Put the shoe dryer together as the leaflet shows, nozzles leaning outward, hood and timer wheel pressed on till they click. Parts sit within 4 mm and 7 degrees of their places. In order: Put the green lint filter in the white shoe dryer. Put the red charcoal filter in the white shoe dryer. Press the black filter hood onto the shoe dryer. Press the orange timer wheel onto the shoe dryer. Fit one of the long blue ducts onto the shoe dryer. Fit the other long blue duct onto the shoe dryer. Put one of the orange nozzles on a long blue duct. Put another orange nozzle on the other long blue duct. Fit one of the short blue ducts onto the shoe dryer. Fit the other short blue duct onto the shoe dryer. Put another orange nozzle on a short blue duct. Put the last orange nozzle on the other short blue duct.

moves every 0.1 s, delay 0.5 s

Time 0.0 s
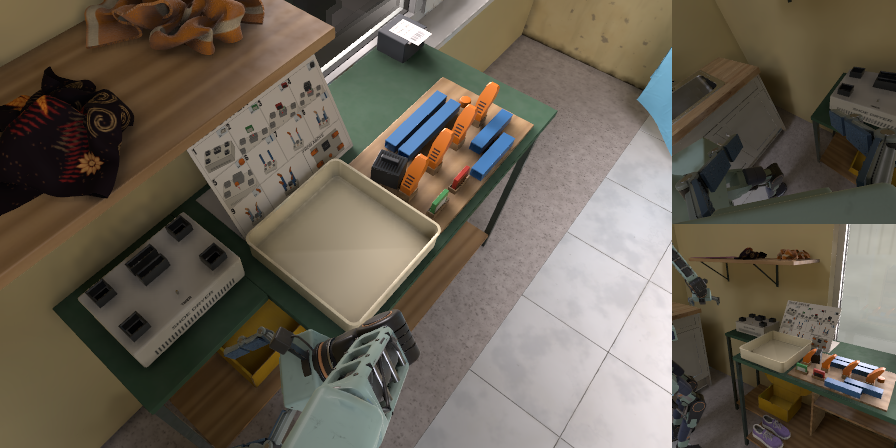C557 R454700299418555487486504599138e485601249

hold
R500497506500502502500
R500493514500504504460
R500488524500507508460
R499484534500511511460
R499481540500513513460
R499479542501513514460
R500479542502514514473
R500479544502515514500
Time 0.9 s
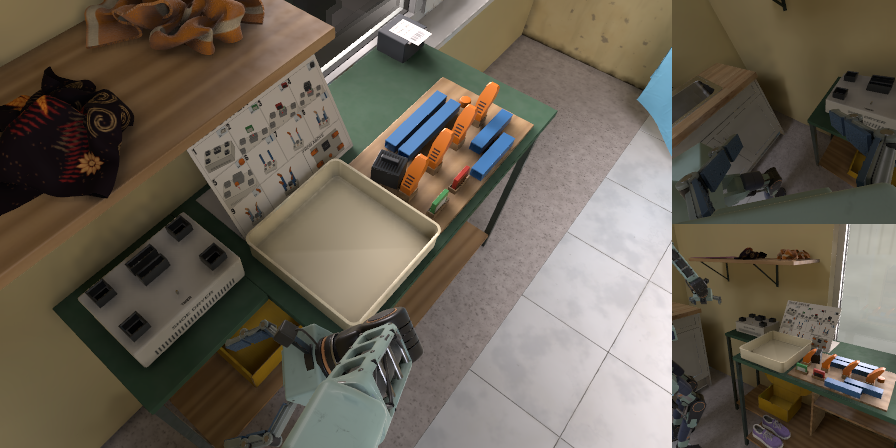C557 R454698303415552490490503599136e485602251

R499479542503514514500
R500480542504514513500
R500480543505515513500
R500479543506515513500
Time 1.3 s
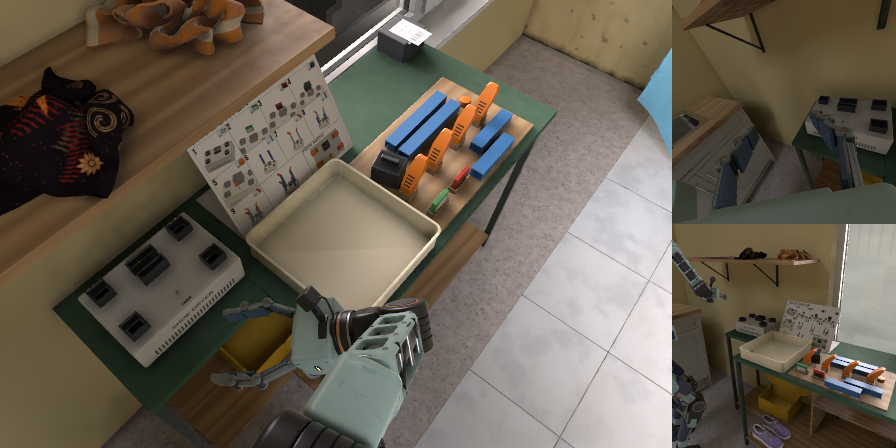C557 R453690320406534507508502600083e488604258

R500480540506514512500
R501482537506513511500
R500486530505511509500
R500490522504508506500
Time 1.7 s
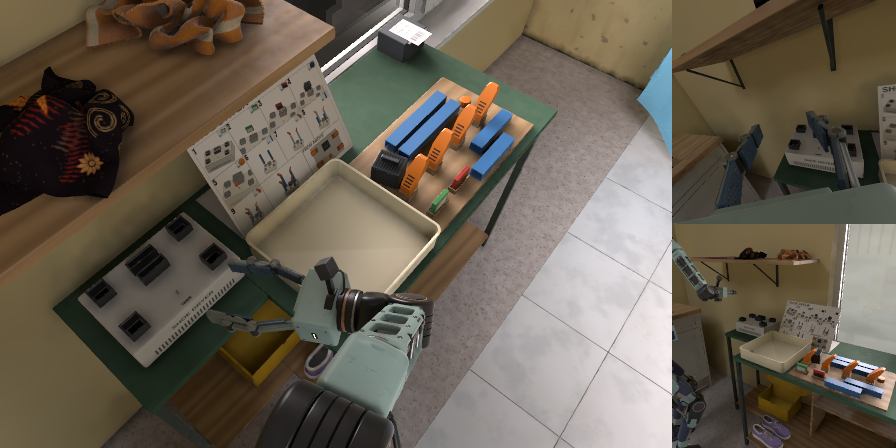C557 R453681339405514528528501596078e491607265

R500494512502505504500
R500497504
hold
hold
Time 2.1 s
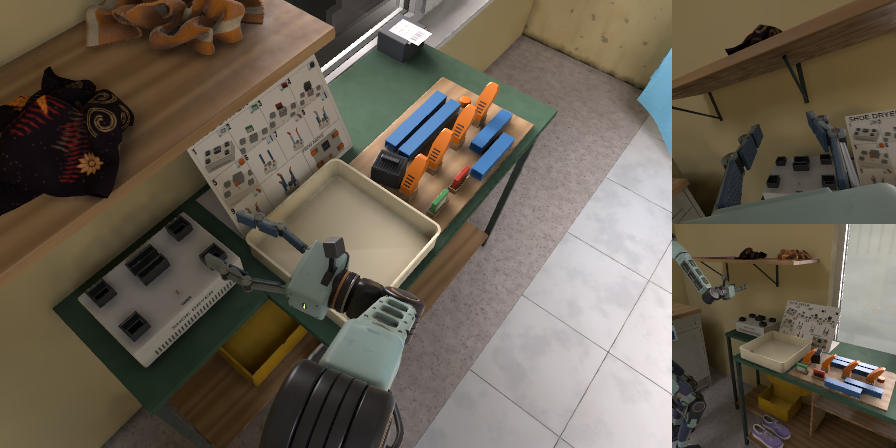C557 R454673355411495546546499589078e492609270

hold
hold
B500499501
B499496502
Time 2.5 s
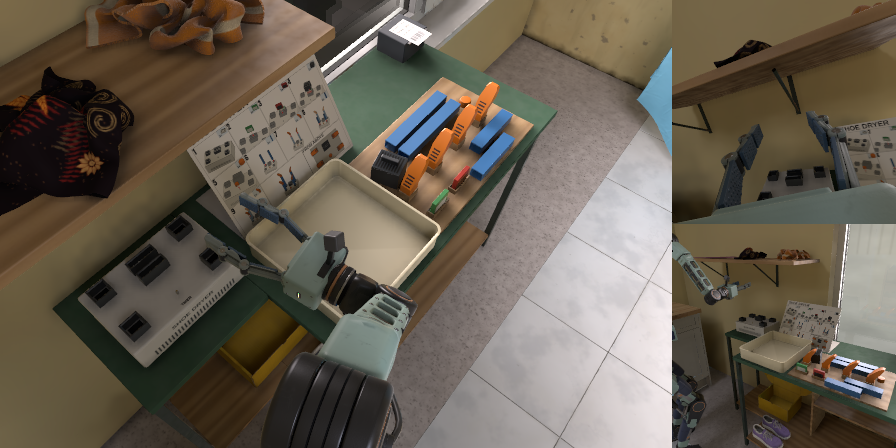C557 R454670360414490550551500586078e492610272

B499493504
B499489506
B498486508
B497482509
B497479511
B497476513
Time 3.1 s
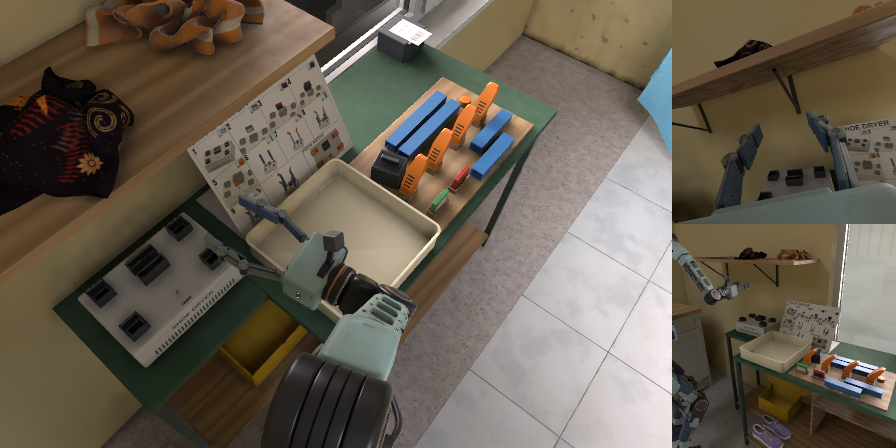C557 R454670360414490550551500586078e493610272

R500501501 B496473515
B496471516
B495469518
B495467519
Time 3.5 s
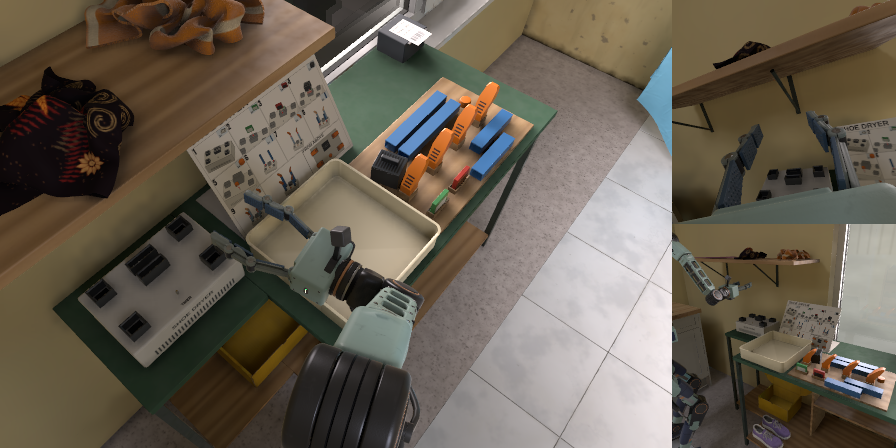C557 R456670361413490548549500587078e497610274

B495465519
B495463520
B495462521
B495462521
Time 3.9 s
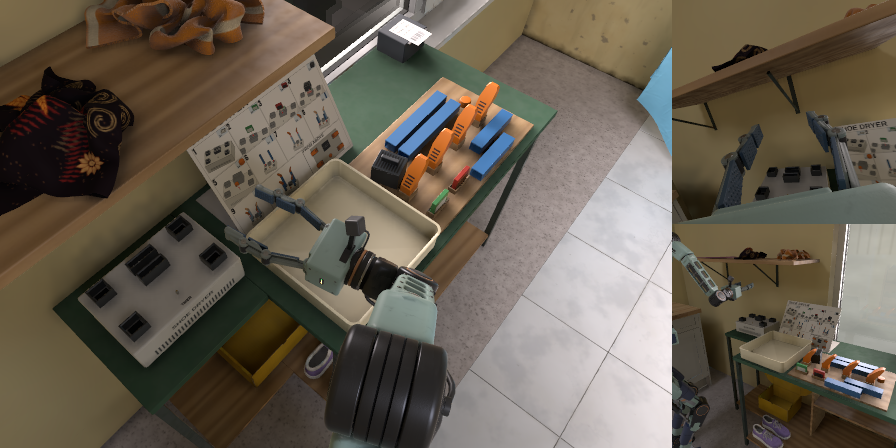C557 R461670365411490545545500589078e506610279

B495462521
B495461521
B495461521
B495461521
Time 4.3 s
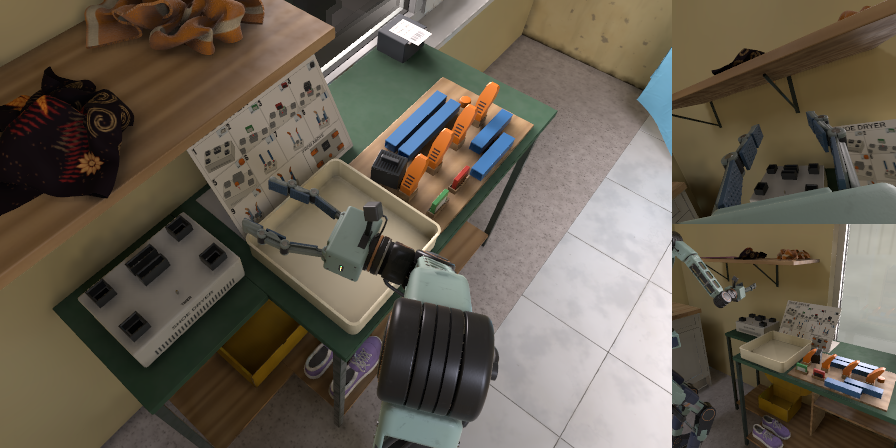C557 R467670369409490539540500592078e517610286

B495463521
B495465520
B495467519
B495467518
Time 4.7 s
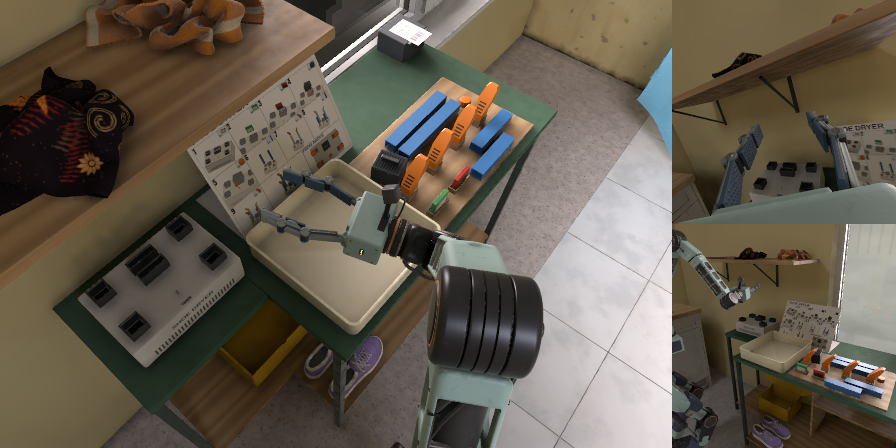C557 R474670374406490533534500594078e528610295

B496469517
B496472515
B497476513
B497478512
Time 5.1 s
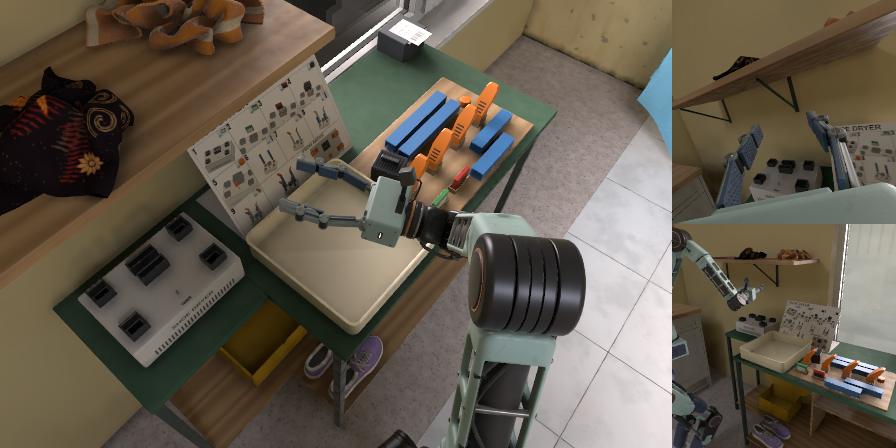C557 R480670379404490527527500596078e539610304

B497481511
B497484509
B498488507
B499491505
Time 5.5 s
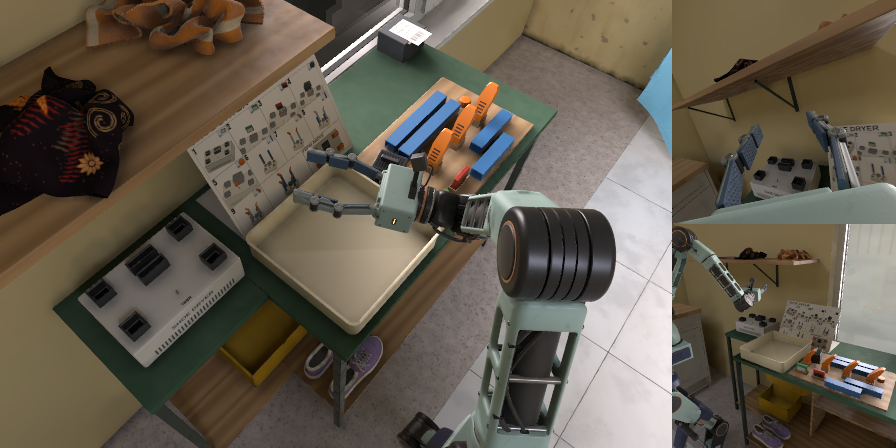C557 R484671384403490522522500597078e548610312

B500494503
hold
hold
hold
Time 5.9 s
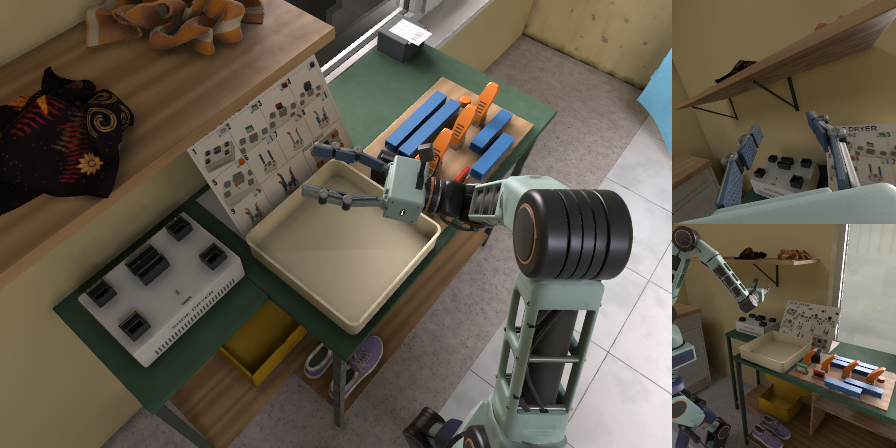C557 R487670387402490519519500598078e553610317

R500501500
R500506500e500506500
R500514500e500514500
R500521500e500520501
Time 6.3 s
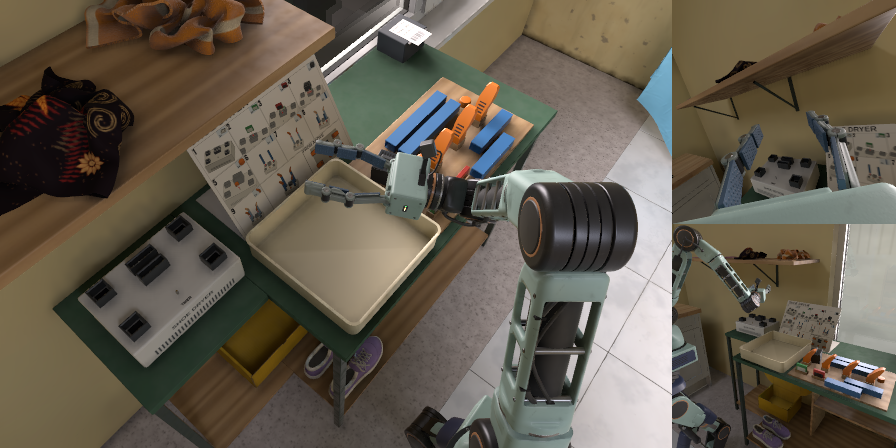C557 R488671388402490518518500598078e554610319

R500524500e500523502
R500523500e500522501
R500518500e500520498
R500510500e500514496
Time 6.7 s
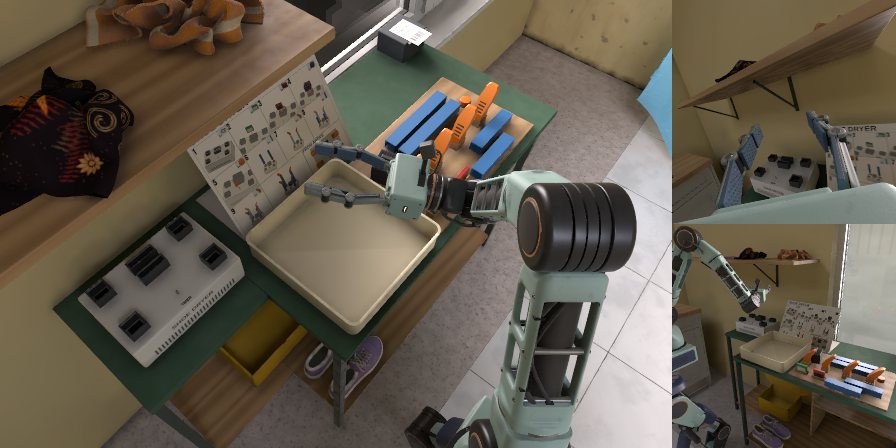C557 R488672388402490518518500598078e554611319

R500503500
hold
hold
hold
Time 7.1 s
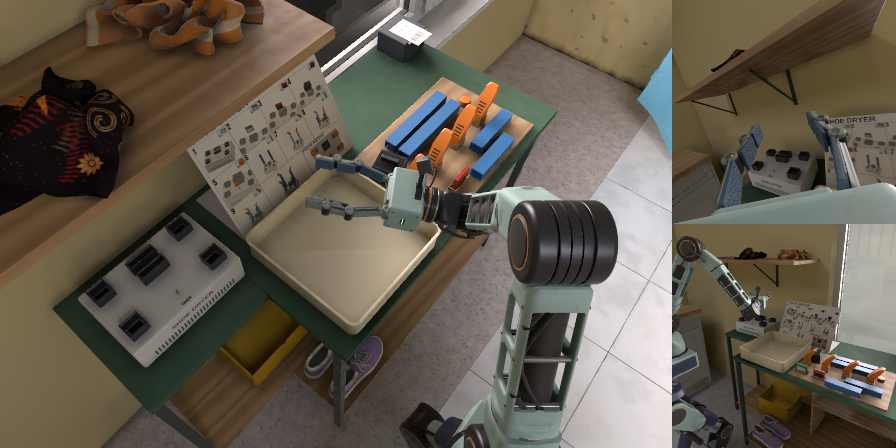C557 R488681388402490518518500598078e554620320

R501501501500500500490
R508506504500501498500
R516513509499503495500
R525520515498505493500
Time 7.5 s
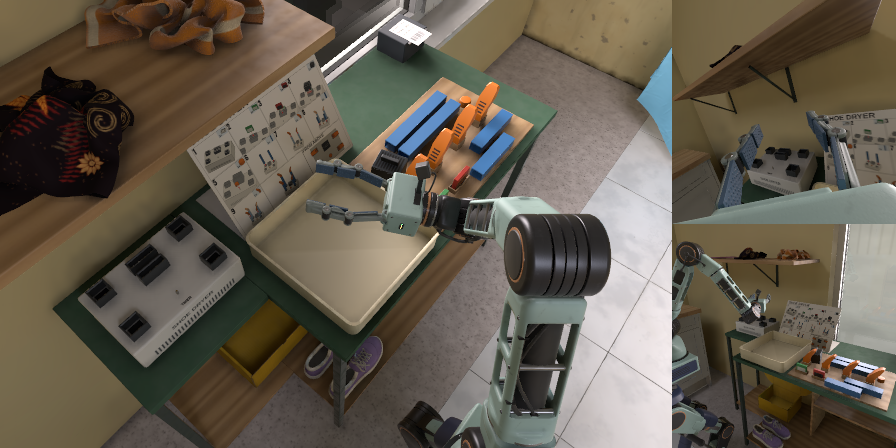C557 R488684388402490518518500598078e554624318

R532525519498507491500
R536529521498507490500
R538530522497507490500
R538530523496508490500
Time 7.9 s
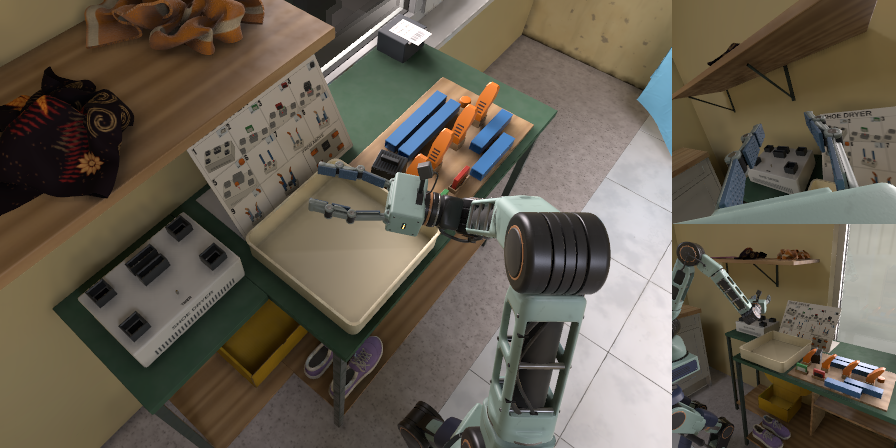C557 R490686389402492519519499598068e555624319

R538530522497508490500
R538531522496507489500
R538530523496507489500
R539530522496508490500
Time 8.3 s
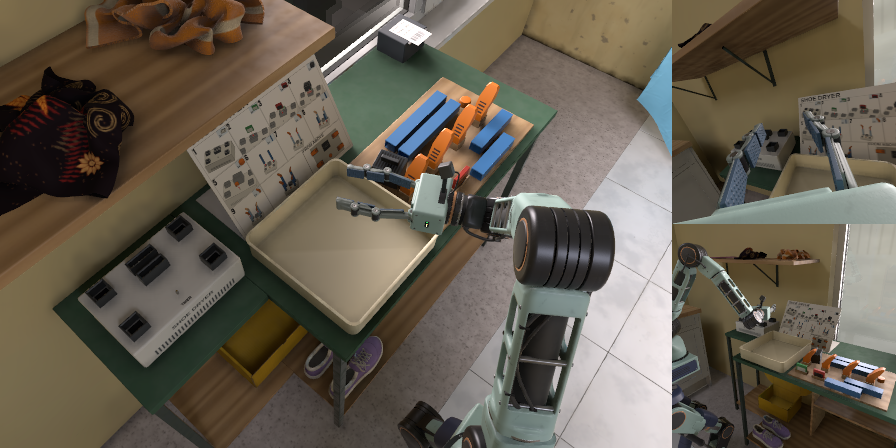C557 R504697398404506529529499596068e557625321

R539531522495509490500
R538531523495508490500
R538530522495508490500
R540531522494508490500
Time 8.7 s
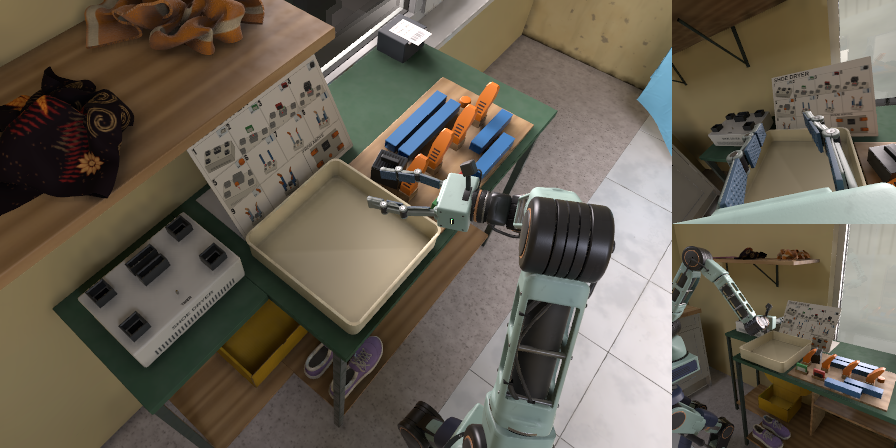C557 R521710407410522538538500592068e561629326

R539530522494508490500
R538530523494508490500
R538530522494508491500
R535529520495507492500
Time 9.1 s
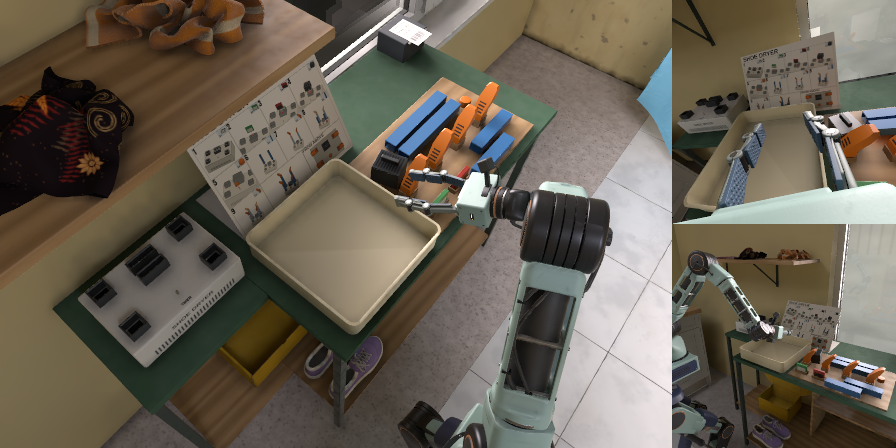C557 R538724417419537545549500587068e564633332

R530527517495506493500
R520522511497505495500
R511518506499503497500
R504510502
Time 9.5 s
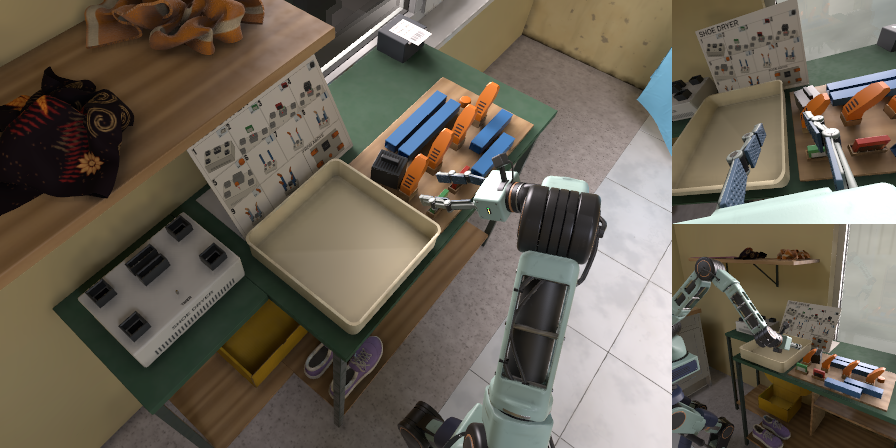C557 R555737426431552549558500581068e566639338

R501503500500501499500
hold
hold
hold
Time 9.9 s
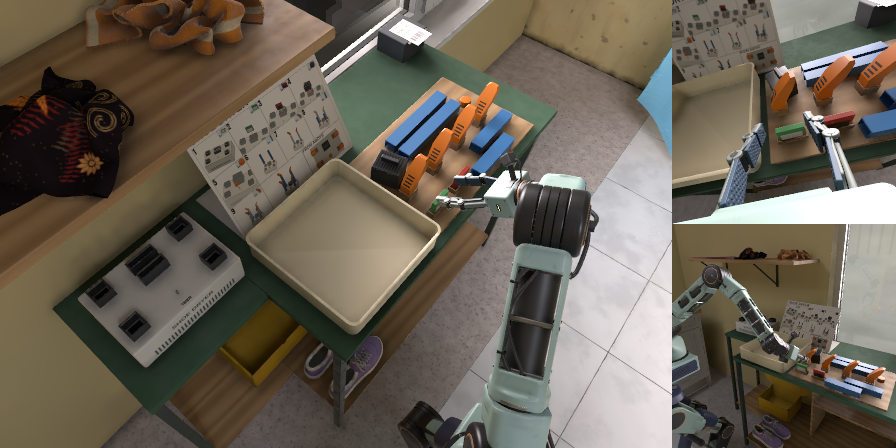C557 R566748433439561551564500577068e568646344

R497507502499500500500
R495513503
R493516505
R493515505500500499500
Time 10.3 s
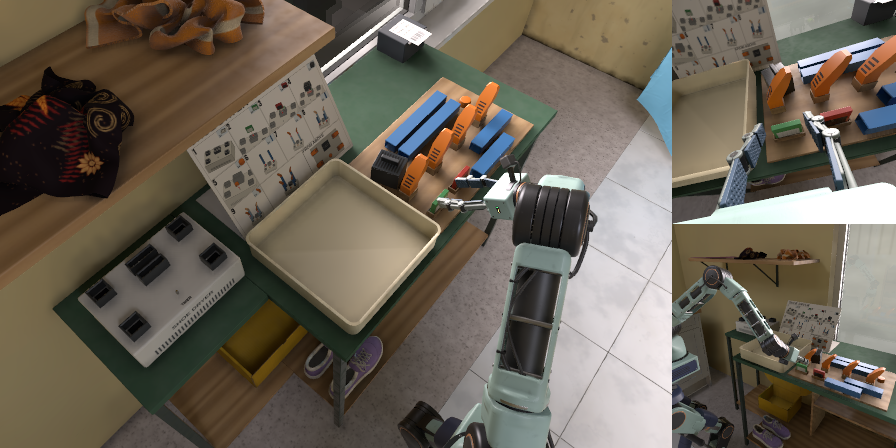C557 R567749433440561552565499576068e568647345

R493513505
R495511504
R497507502
R499501501
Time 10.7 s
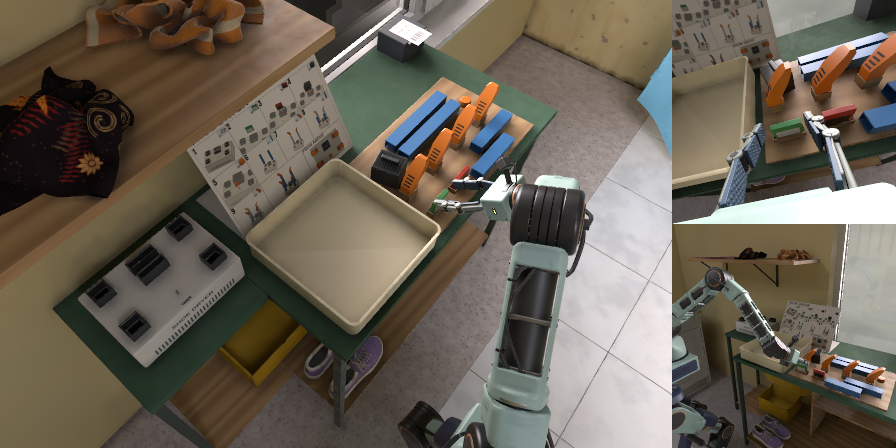C557 R565753434440562551565500576068e568649347

hold
R500500500500500500480
hold
hold
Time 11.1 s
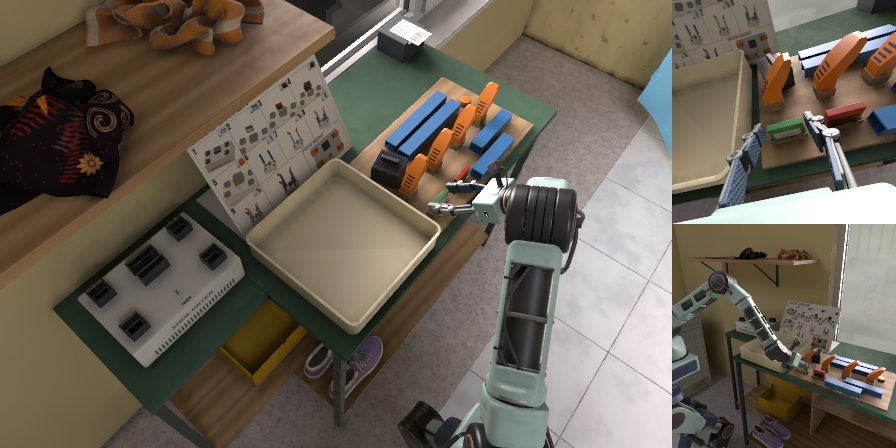C557 R563759436441563551565499576068e567652349

hold
hold
hold
hold
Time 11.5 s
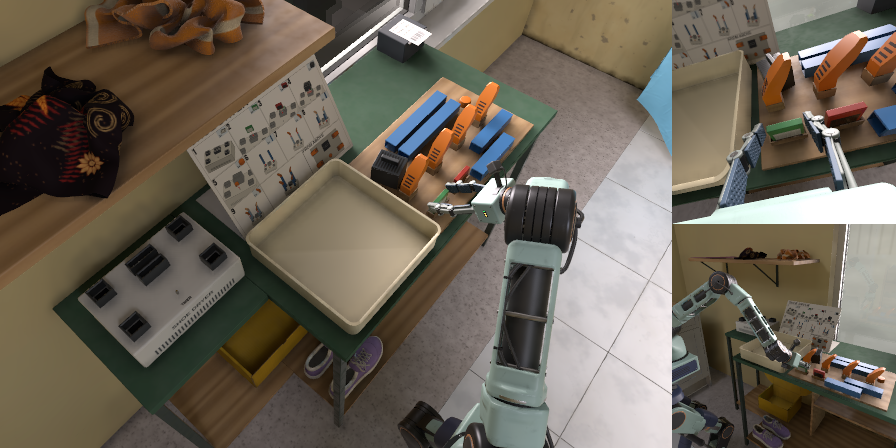C557 R563759436441563551565499576065e567652349

hold
R500488500
R499476500
R494467498e489481487
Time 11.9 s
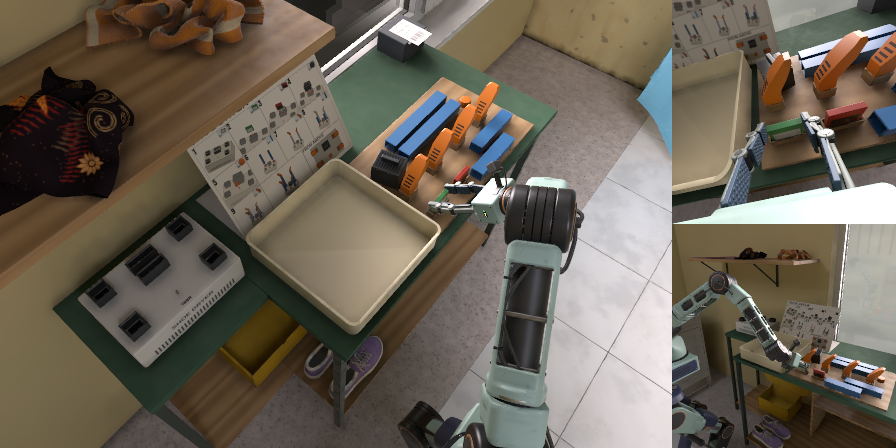C557 R563759436441563551565499576059e567653349

R486464496
R473467492
R461472488
R453476486
R451479485
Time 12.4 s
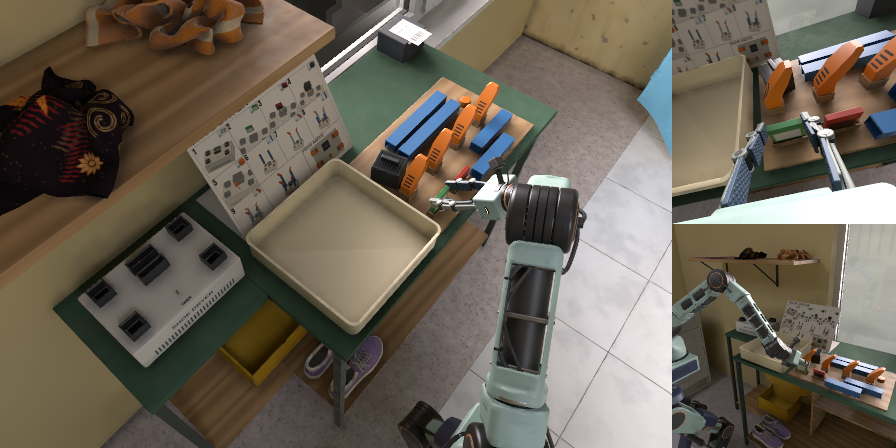C557 R563754436441562551565499576059e566649347

R451484485
R449489484
R447495484
R447500484500499501500
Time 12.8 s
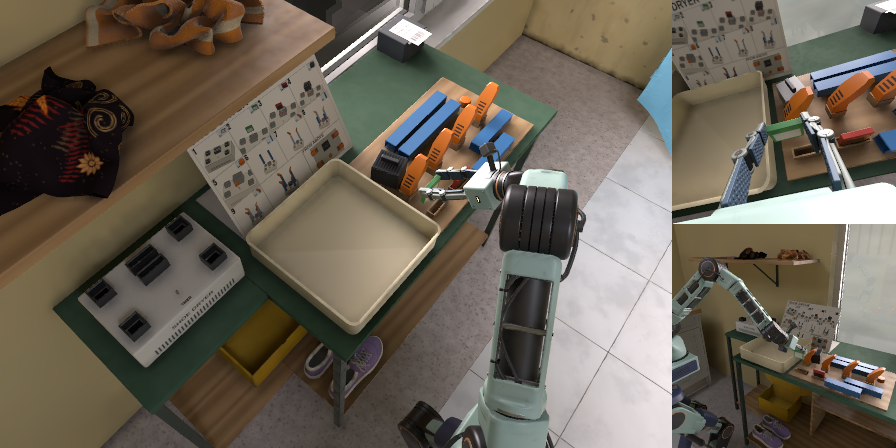C557 R552739433441562551565499576059e559638338

R447502484
R449502485
R448500484
R448499484
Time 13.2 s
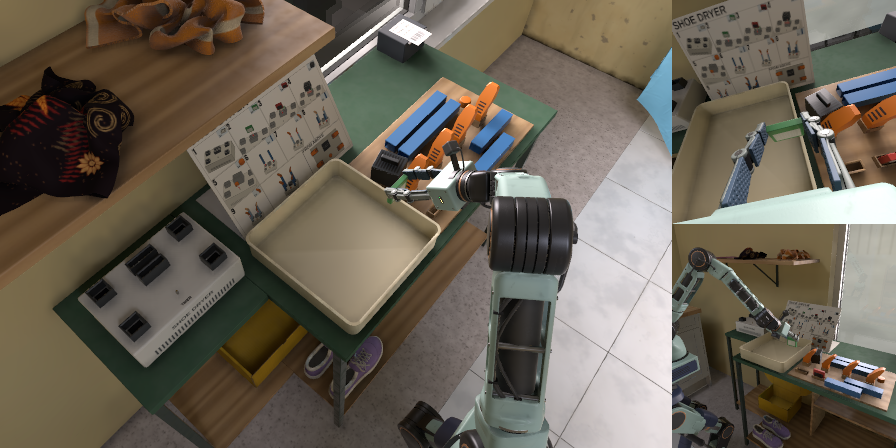C557 R530732426441563551565499576059e550629327

R448497484
R448496484
R448496485
R448496485
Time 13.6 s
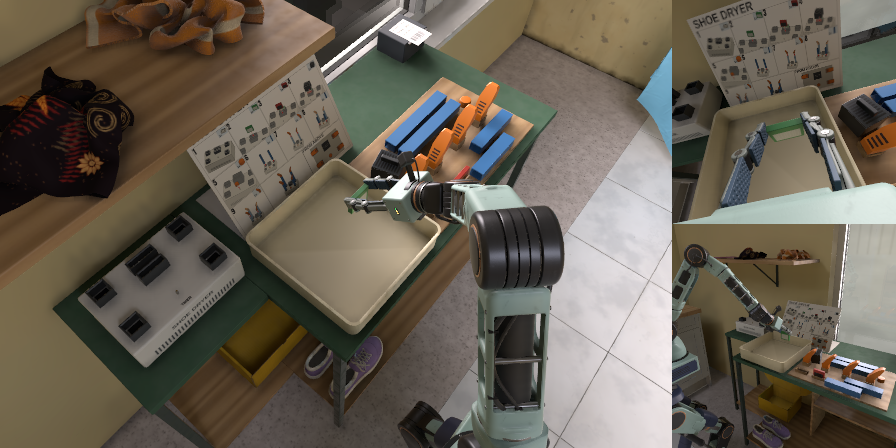C557 R507732419440562551565500576059e544626322

R448495485
R448495484
R448495484
R448495485
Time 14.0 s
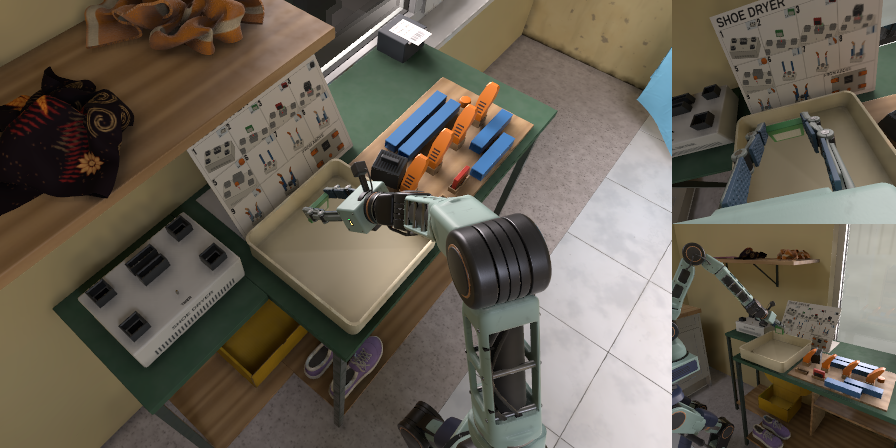C557 R483731412440562551565500576059e537625316

R448495485501500500500
R448495485
R448495484
R447495484
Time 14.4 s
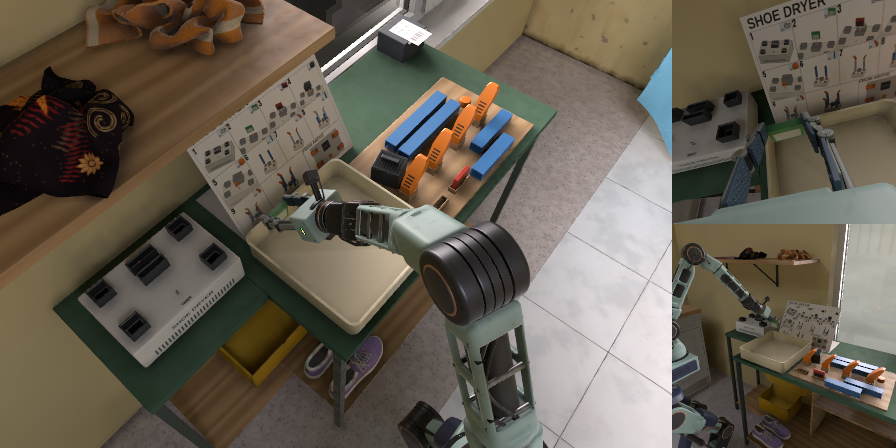C557 R460729406440562551565500576059e530625313

R447495485
R448495486
R448495485
R449496485
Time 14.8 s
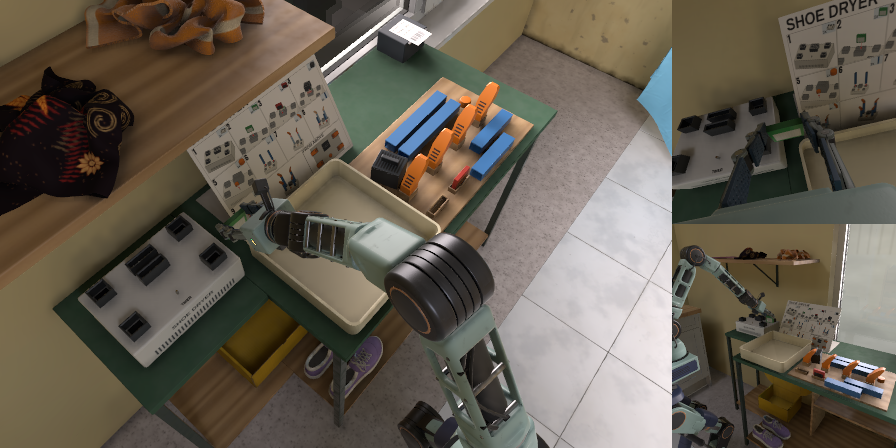C557 R437727399440562551565499576059e521627310

R452498486
R458501488
R470507491
R484510496
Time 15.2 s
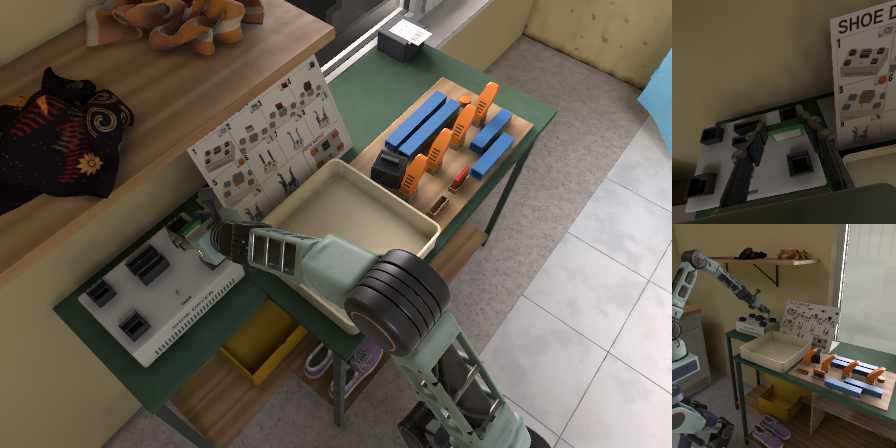C557 R414725392440562551565499576059e510632308

R494507498
R499502500
hold
hold
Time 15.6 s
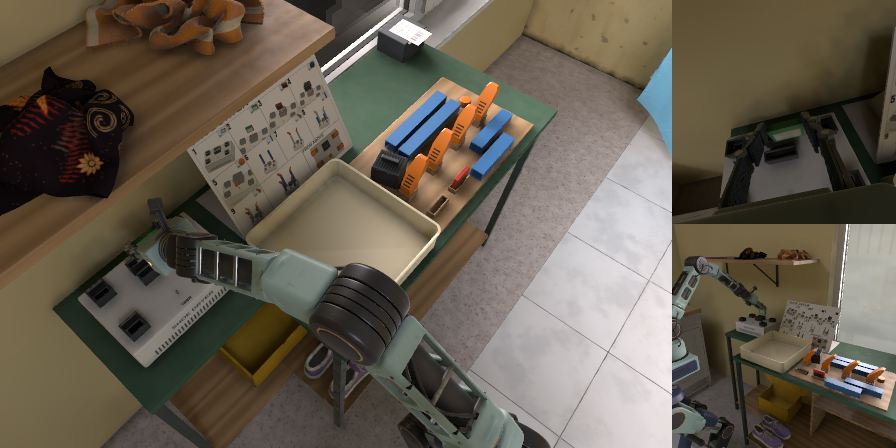C557 R393725386441562551565499576059e500639307

hold
hold
hold
R499504499
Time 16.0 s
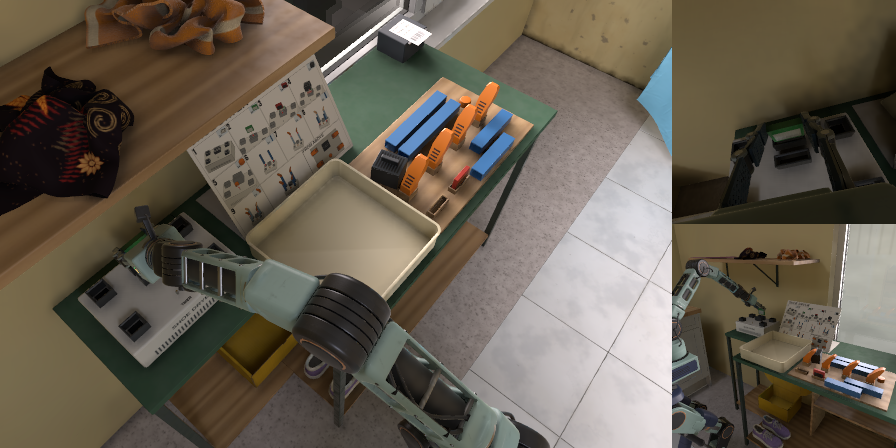C557 R389728385440562551565499576059e496642306

R498508498500501500500
R498512499
R499512499
R500512500
R500514500
R500517500
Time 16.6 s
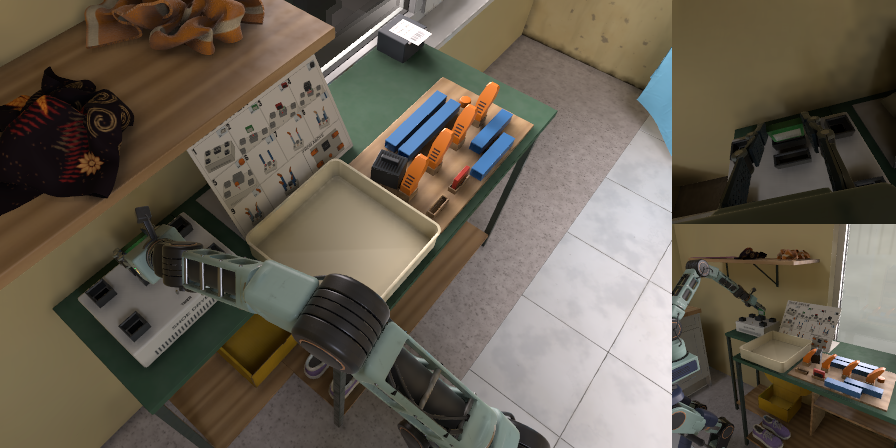C557 R389729385440562551565500576059e495643306

R500519501
R500520501
R501518501
R501514500
